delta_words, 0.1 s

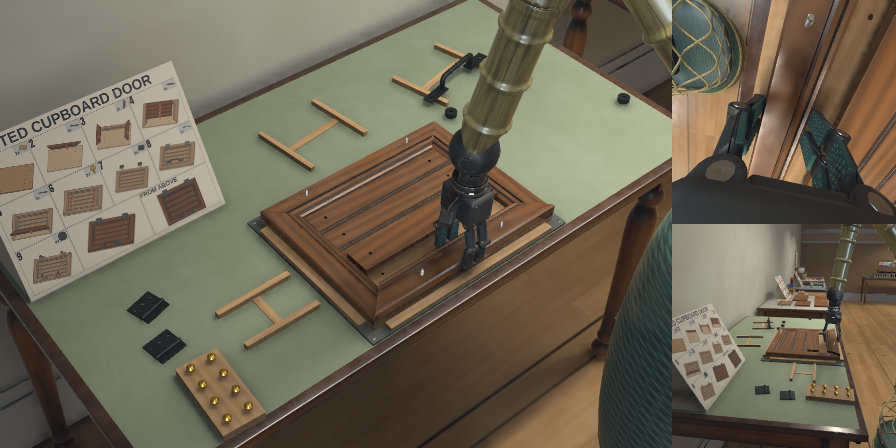R 238 1313 1271, -1 100 0, -62 -1 79, 58. Base. Camera 1361, 1 70 71, 100 -1 0

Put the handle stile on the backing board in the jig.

R down 1 tipaway 0 close 12 B500500500
